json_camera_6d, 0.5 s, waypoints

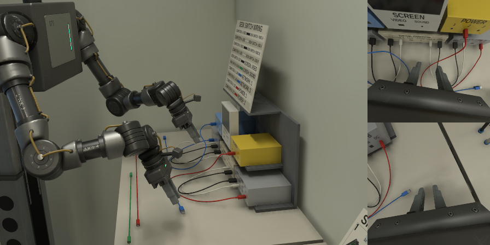R -26 230 1224, 46 86 22, -10 30 -95, 22. L 51 60 1567, 52 82 24, -7 33 -94, 37. Base. Camera 1486, -5 -95 -29
{"right": {"position": [-0.026, 0.230, 1.224], "rotation": [0.880, -0.419, -0.222, -0.098, 0.298, -0.950], "gripper": 0.022}, "left": {"position": [0.051, 0.060, 1.567], "rotation": [0.849, -0.478, -0.226, -0.067, 0.326, -0.943], "gripper": 0.037}, "base": [0.000, 0.000, 0.000]}

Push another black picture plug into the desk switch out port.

{"right": {"position": [-0.027, 0.229, 1.225], "rotation": [0.881, -0.418, -0.223, -0.099, 0.298, -0.950], "gripper": 0.022}, "left": {"position": [-0.031, 0.106, 1.649], "rotation": [0.518, -0.284, -0.807, -0.743, 0.319, -0.589], "gripper": 0.037}, "base": [0.000, 0.000, 0.000]}
